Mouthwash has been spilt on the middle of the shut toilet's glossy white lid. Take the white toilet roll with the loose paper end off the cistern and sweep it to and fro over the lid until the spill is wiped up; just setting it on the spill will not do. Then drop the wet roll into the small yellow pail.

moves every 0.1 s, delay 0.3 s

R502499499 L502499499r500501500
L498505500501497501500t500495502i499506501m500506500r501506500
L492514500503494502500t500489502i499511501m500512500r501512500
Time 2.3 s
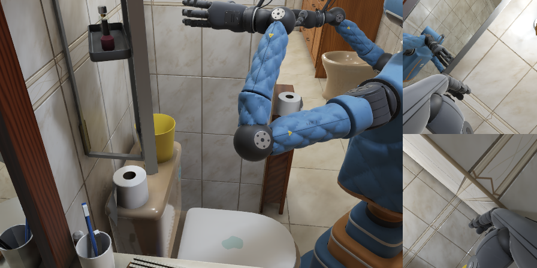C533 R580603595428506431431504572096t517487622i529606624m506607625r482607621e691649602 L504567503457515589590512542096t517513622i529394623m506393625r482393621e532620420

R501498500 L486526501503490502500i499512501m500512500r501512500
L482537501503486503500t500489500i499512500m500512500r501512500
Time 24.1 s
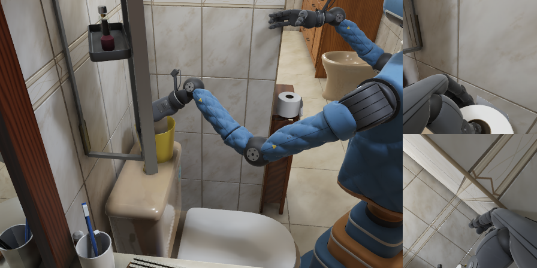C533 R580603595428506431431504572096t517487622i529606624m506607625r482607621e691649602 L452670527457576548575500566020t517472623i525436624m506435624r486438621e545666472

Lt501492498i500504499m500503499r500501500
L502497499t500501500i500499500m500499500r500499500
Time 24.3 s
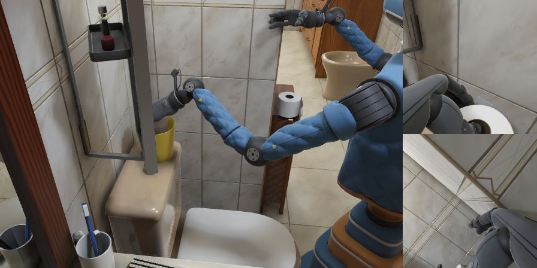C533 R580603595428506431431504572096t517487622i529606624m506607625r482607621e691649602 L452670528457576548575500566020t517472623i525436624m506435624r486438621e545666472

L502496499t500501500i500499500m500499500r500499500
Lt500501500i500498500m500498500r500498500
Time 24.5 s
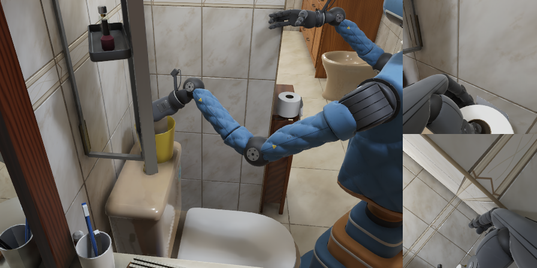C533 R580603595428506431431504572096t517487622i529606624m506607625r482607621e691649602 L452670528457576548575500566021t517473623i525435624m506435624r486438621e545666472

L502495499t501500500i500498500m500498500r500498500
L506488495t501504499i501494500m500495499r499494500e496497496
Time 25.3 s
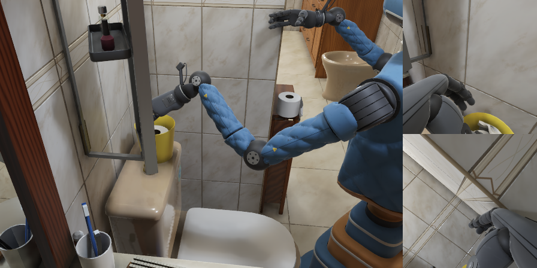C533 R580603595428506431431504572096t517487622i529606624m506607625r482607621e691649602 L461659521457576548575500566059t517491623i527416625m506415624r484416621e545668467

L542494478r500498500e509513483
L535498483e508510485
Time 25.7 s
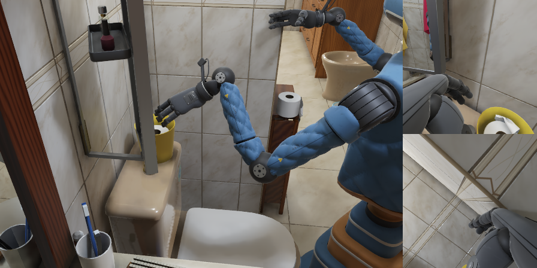C533 R580603595428506431431504572096t517487622i529606624m506607625r482607621e691649602 L479654511456576548575501566080t517501623i528405625m506405624r483406621e550674459

L505500498
hold
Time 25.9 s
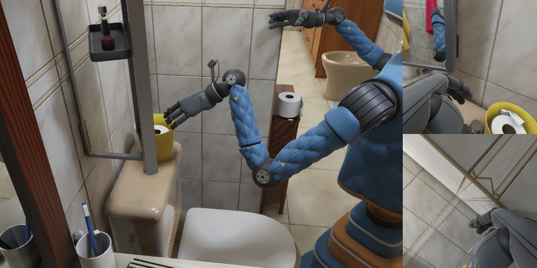C533 R580603595428506431431504572096t517487622i529606624m506607625r482607621e691649602 L485654508456576548575500566080t517502623i528405625m506405624r483405621e551676456

hold
hold
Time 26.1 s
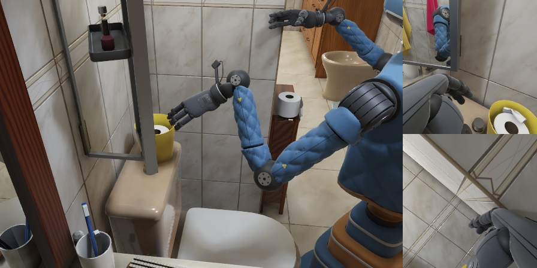C533 R580603595428506431431504572096t517487622i529606624m506607625r482607621e691649602 L486654508457576548575500566080t517502623i528405625m506405624r483405621e552677456

hold
hold
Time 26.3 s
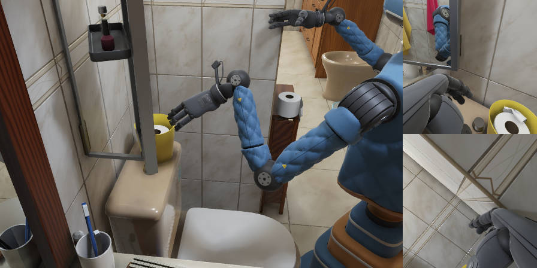C533 R580603596428506431431504572096t517487622i529606624m506607625r482607621e691649602 L486654508457576548575500566080t517502623i528405625m506405624r483405621e552677456

hold
hold
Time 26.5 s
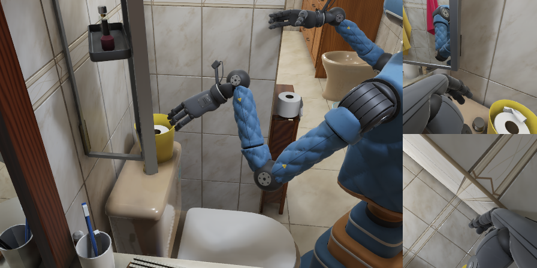C533 R580603595428506431431504572096t517487622i529606624m506607625r482607621e691649602 L486654508457576548575500566080t517502623i528405625m506405624r483405621e552677456

hold
hold
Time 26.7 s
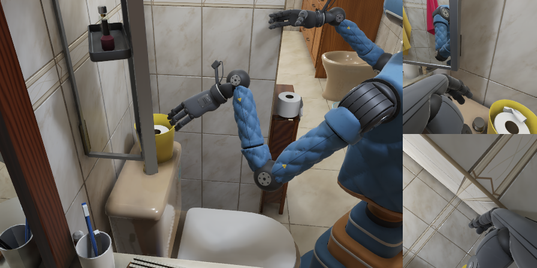C533 R580603595428506431431504572096t517487622i529606624m506607625r482607621e691649602 L486654508457576548575500566080t517502623i528405625m506405624r483405621e552677456

hold
hold
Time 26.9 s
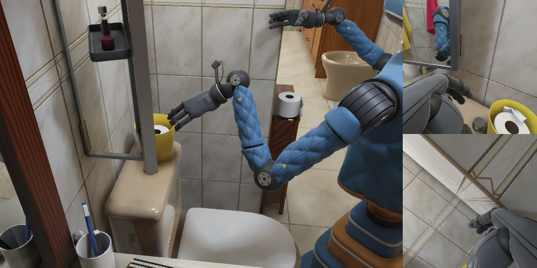C533 R580603595428506431431504572096t517487622i529606624m506607625r482607621e691649602 L486654508457576548575500566080t517502623i528405625m506405624r483405621e552677456

hold
hold
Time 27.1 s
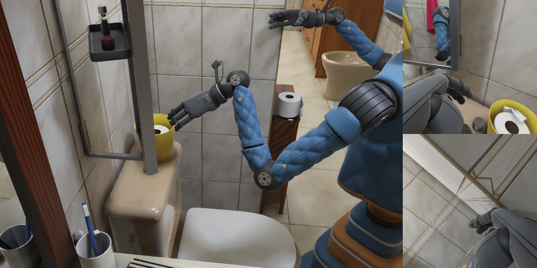C533 R580603595428506431431504572096t517487622i529606624m506607625r482607621e691649602 L486654508457576548575500566080t517502623i528405625m506405624r483405621e552677456

hold
hold
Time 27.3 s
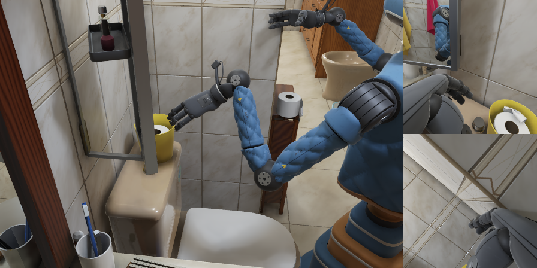C533 R580603595428506431431504572096t517487622i529606624m506607625r482607621e691649602 L486654508457576548575500566080t517502623i528405625m506405624r483405621e552677456

hold
hold
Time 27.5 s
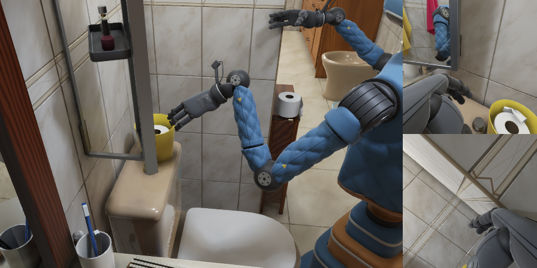C533 R580603595428506431431504572096t517487622i529606624m506607625r482607621e691649602 L486654508457576548575500566080t517502623i528405625m506405624r483405621e552677456

done
